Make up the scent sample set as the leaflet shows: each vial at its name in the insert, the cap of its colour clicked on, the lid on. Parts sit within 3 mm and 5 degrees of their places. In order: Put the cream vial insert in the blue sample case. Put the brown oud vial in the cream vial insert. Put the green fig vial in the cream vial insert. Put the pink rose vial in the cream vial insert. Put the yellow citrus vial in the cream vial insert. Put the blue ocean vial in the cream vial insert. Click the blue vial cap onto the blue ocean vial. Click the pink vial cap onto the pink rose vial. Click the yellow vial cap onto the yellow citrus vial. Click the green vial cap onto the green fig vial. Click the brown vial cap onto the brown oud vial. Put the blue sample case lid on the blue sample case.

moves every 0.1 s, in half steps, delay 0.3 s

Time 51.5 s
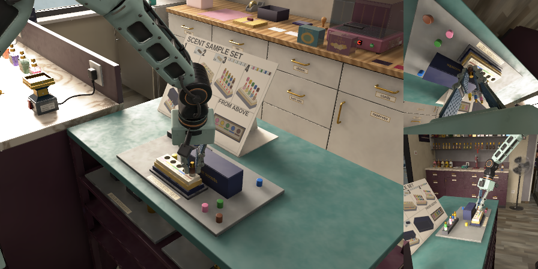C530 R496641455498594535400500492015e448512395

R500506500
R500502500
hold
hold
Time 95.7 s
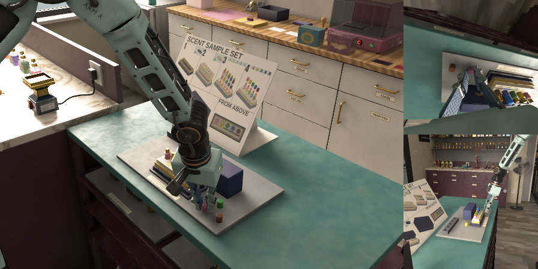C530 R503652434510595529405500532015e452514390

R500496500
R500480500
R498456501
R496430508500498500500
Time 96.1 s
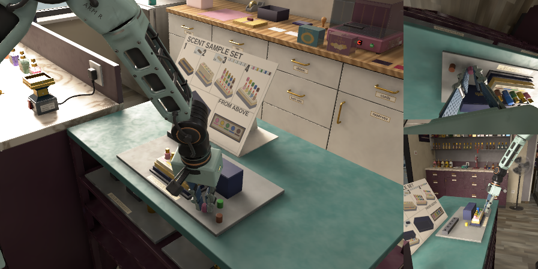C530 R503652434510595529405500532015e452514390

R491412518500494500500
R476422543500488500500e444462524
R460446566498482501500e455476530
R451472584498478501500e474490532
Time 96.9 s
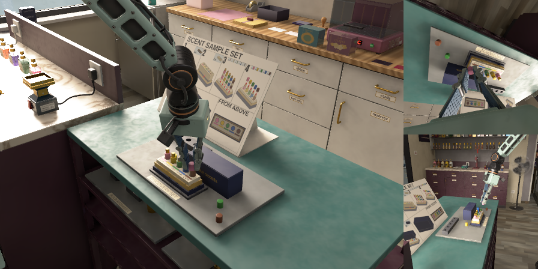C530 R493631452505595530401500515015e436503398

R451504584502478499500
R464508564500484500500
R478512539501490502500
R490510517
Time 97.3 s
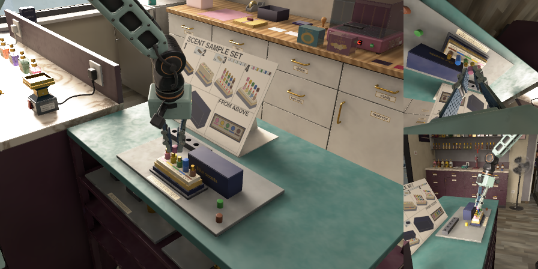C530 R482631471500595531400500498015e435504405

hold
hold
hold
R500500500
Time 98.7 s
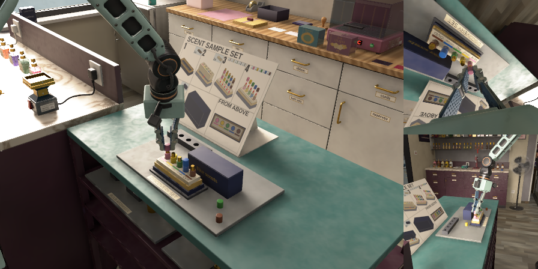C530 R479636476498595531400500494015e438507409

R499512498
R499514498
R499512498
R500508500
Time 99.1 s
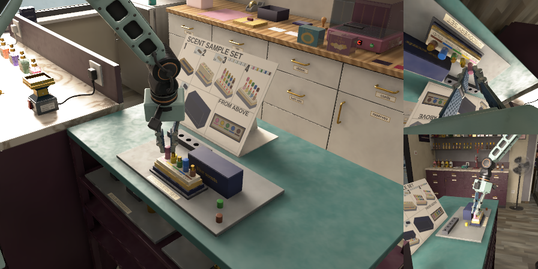C530 R479637476498595531400500494015e439508409

R500504500
R500500500
hold
hold
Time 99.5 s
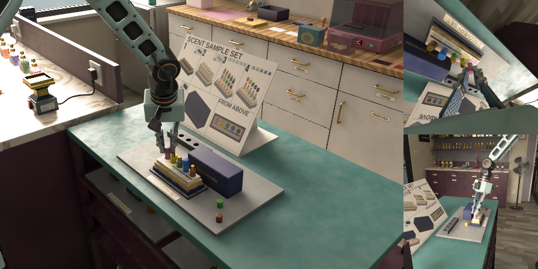C530 R479638476498595531400500494015e439508409

R499500498500500500513
hold
hold
hold
hold
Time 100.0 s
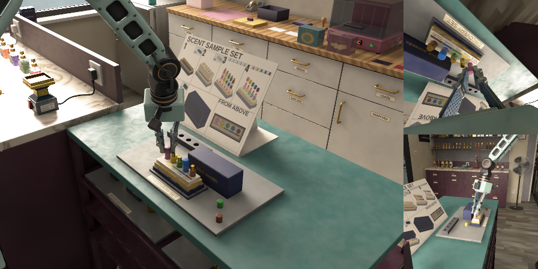C530 R479638475498595531400500494018e439508409

hold
R501492502
R501474502
R503464512500506500500
R508466533502518499500
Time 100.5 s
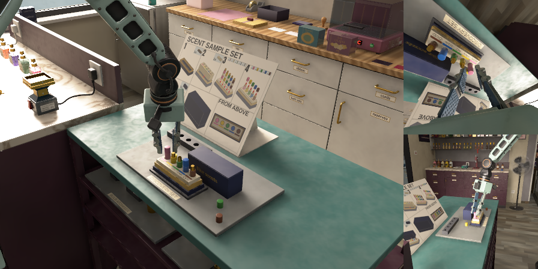C530 R479637476498595531400500494028e438508409

R511486548503526501500
R513512554501530502500
R512542545500526500500
R508566529502516499500
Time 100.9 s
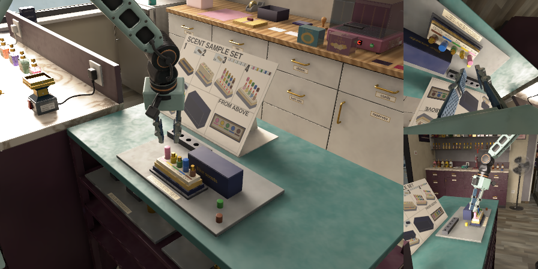C530 R480631482502595532400500505028e434506411

R505568514502508499500
R503552505502504499500
R500530500
R499512498
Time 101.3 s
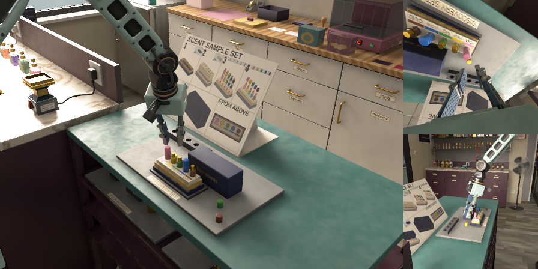C530 R482643489505595532402499518028e438513420

hold
hold
R500514500
R502526499
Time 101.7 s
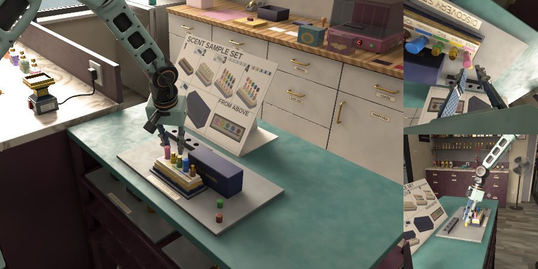C530 R482647489506594532402500519028e440515421

R502530499
R502524499
R500514500
hold
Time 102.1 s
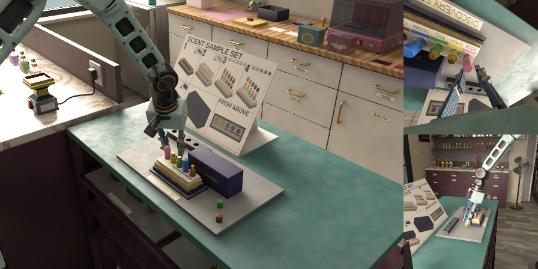C530 R482651489506594532402500519028e442518422

hold
hold
R500500500499500498479
hold
R500500500500500500500
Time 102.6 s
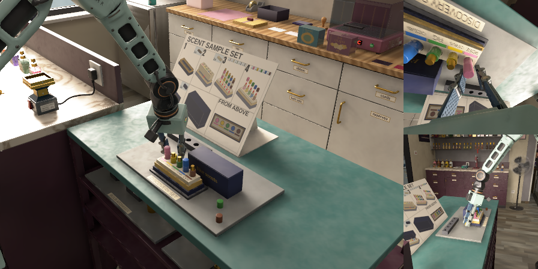C530 R482653489506594532402500519028e443519422

hold
hold
hold
R500488500
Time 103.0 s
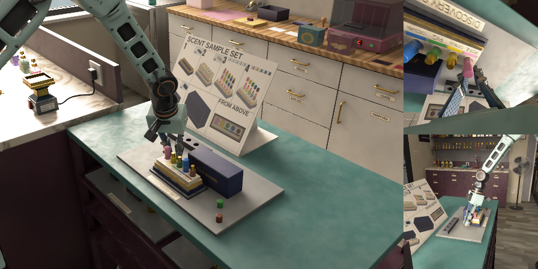C530 R482653489506594532402500519015e442519423

R500466500
R499436496500496500500
R499410488500492500500
R500406478498482501500e469454458
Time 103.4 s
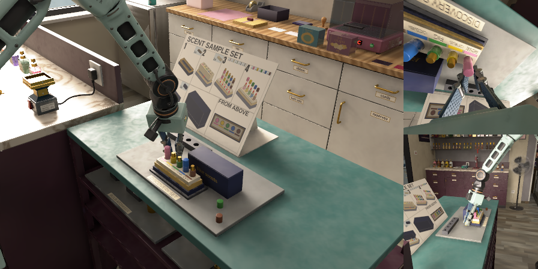C530 R482649489507594532402500519015e441517422

R501426466498470501500e486466454
R502454457501464502500
R503480454501462502500
R503498454500462500500
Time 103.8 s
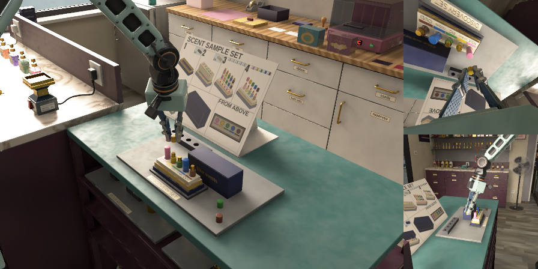C530 R482631484503595532400501506015e435508413

R504508456500462500500
R503516462498468501500
R504522473498478501500
R500522486500488500500
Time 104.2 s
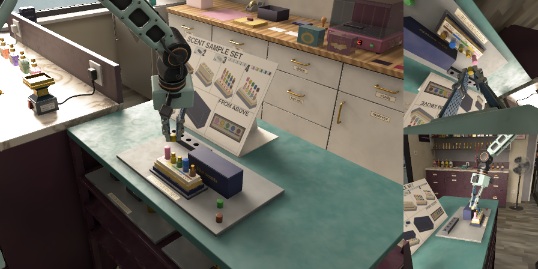C530 R483629474493594532403501478015e440507404

hold
hold
hold
R500502500
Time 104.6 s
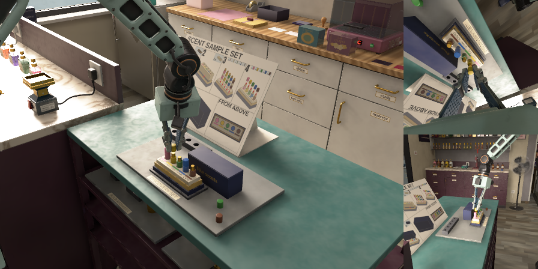C530 R483633470489594531406500467015e443509402

R500504500
R500508500
R500510500
R500510500
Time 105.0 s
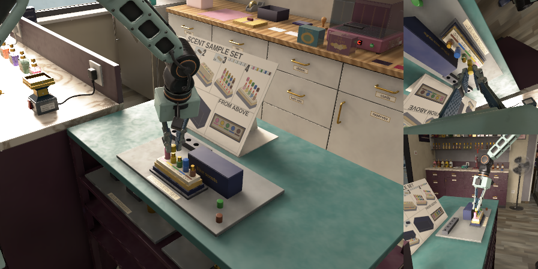C530 R483634470489594531405500467015e443509403

R500510500
R500510500
R500512500
R500512500
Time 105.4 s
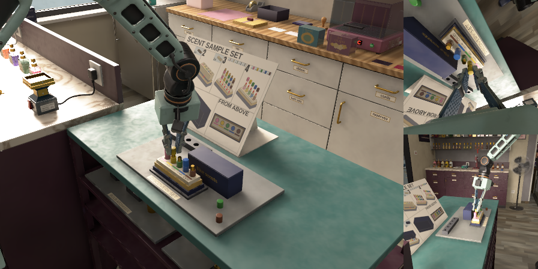C530 R483636470489594531405500467015e444510403

R500510500
R500510500
R500514500
R500514500498500501500
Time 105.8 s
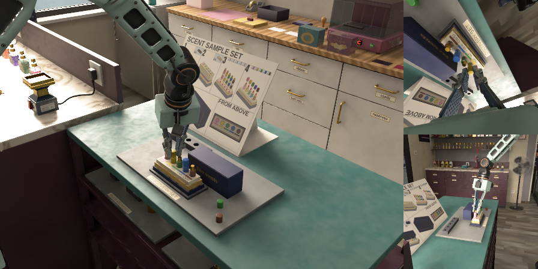C530 R483638470489594531405500467015e445511403

R500510500
R498506501
R497502499
hold
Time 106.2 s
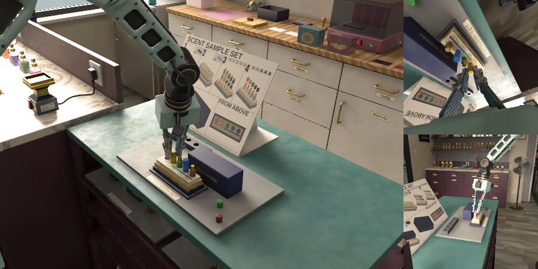C530 R483638471489594531405500467015e446512403

R500502500
hold
hold
R500502500500500500513
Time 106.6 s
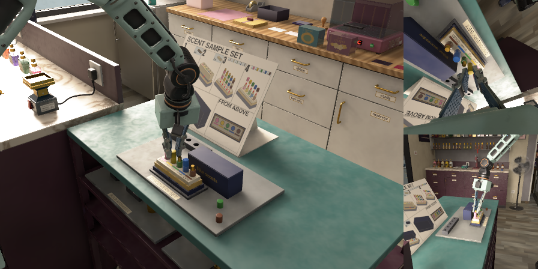C530 R483638470489594531405500467015e445511403

hold
hold
hold
R498488501
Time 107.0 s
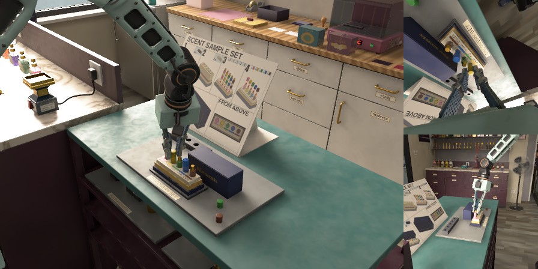C530 R483638470489594531405500467027e446512403

R498470501
R511462488500506500500
R535468462500518500500
R553480439500526500500
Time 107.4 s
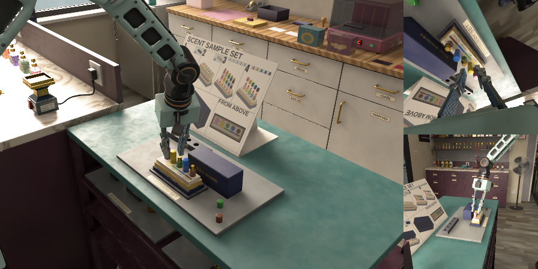C530 R483635471489594531405500467028e444510403

R561490429500530500500
R564496427500532500500
R564502427498532501500
R564512427498534501500
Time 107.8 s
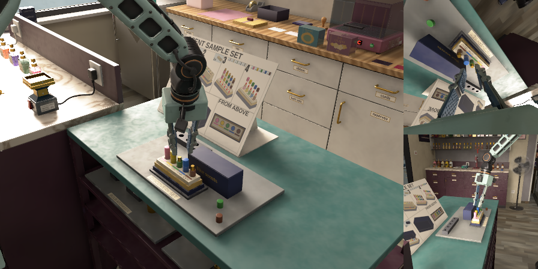C530 R493630460495594532401500484028e442507397

R564524430500532500500
R553542439499526498500
R541562453499520498500
R525564473499514498500
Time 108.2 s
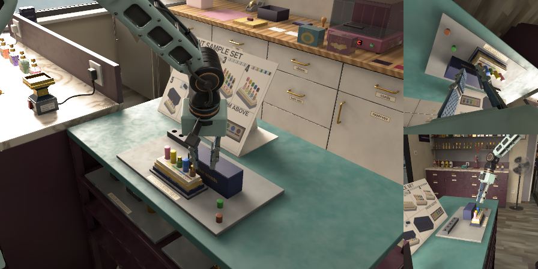C530 R507633444502595532400499508028e446509392

R513552487
R503530498
R500512500
R500502500500500500500
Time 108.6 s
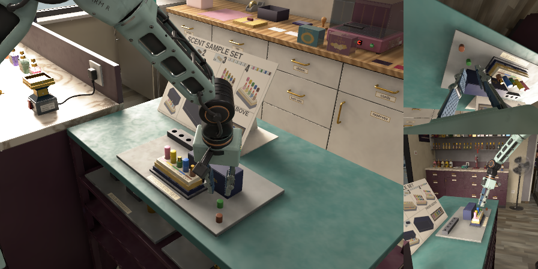C530 R513645437506595532402500519028e453515390

hold
hold
R500512500
R500524500
R500530500
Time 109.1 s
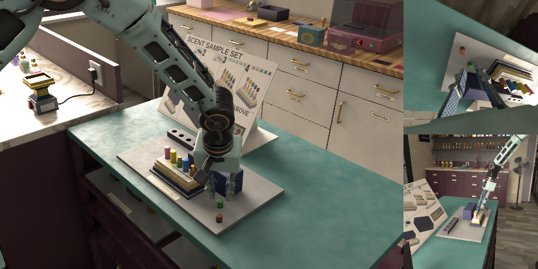C530 R513646437506595532402500519028e454516390

R500524500e508512509
R499514498e504506509
Re502502503
hold
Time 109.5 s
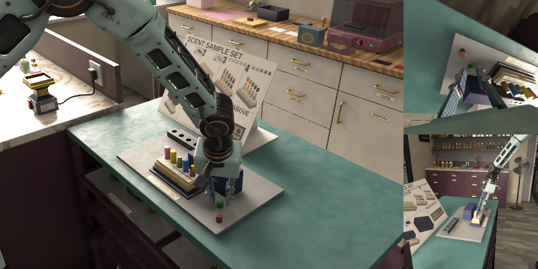C530 R513651437506595532402500519028e456519391

R500500500
R500500500500502500479
hold
R500500500500500500500
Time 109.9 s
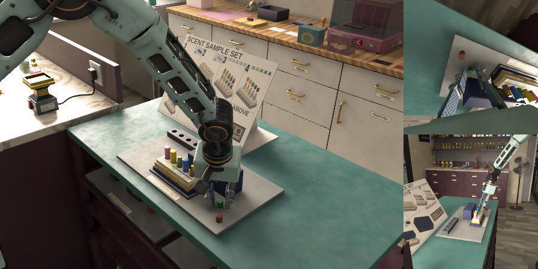C530 R513652437506595532402500519028e457519391

hold
hold
hold
R500496500
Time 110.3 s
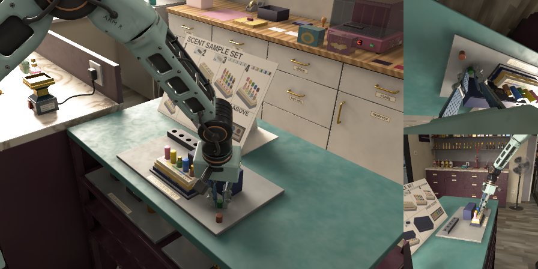C530 R513652437506595532402500520015e457519391

R500480500
R498460501
R495436506500496500500
R489420515500492500500
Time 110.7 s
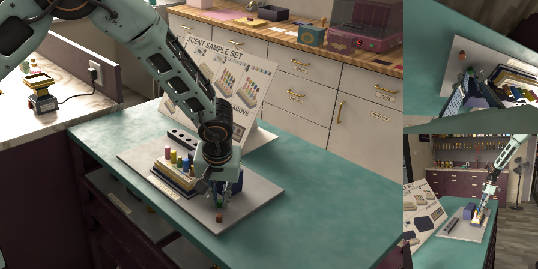C530 R513652437506595532402500520015e456518391

R476418529500484500500
R462432543498476501500
R452454557498472501500
R446474563501468502500
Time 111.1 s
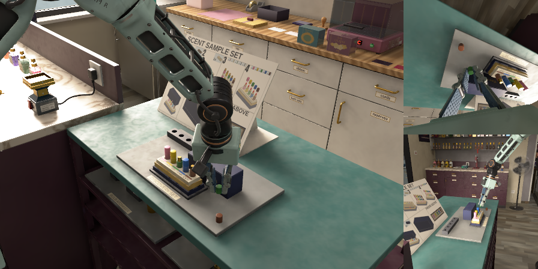C530 R511637439506595532401501516015e447510392

R445490564501466502500
R445500562500466500500
R446508563500468500500
R452514557501472502500
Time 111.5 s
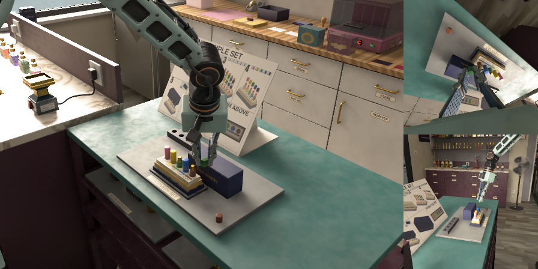C530 R500628451498595532400500494015e443507395

R467520540501480502500
R480522524502488499500
R490514510502494499500
hold
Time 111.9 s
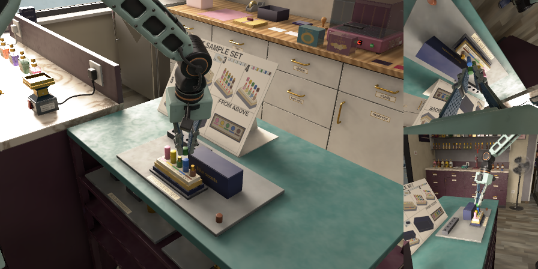C530 R490630464491595530404500472015e444509400

R502500499
hold
hold
hold
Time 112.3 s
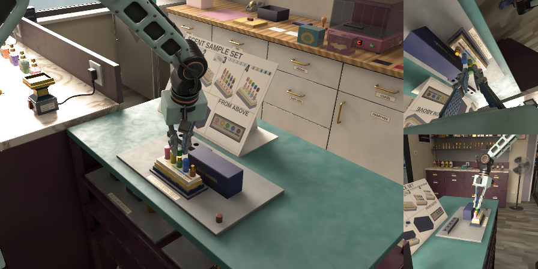C530 R488633466490595531405500468015e445509400

hold
R499502498
R499506498498500501500
R502508499
R502510499
R500512500
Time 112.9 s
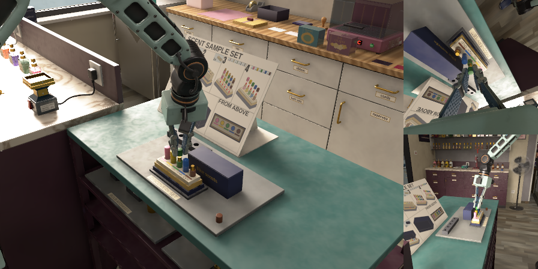C530 R488633465490595531405500468015e445510401

R500512500
R500512500
R500510500
R500510500
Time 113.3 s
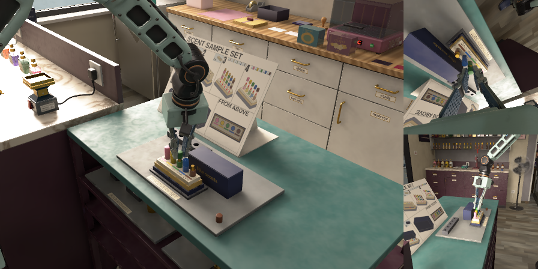C530 R488636465489595530405499468015e446511401

R500512500
R499514498
R499514498
R500510500
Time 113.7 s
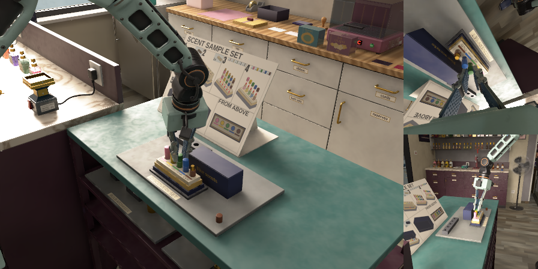C530 R488637465490595530405500468015e447512401

R500506500
R500502500
hold
hold
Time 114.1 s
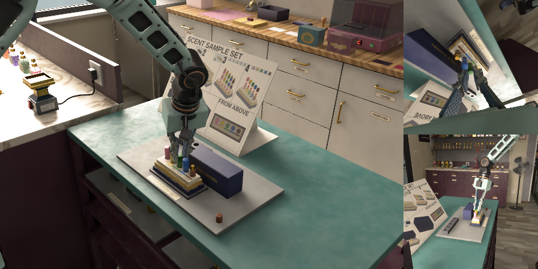C530 R488638465489595530405500468015e447512401

R500502500500500500513
hold
hold
hold
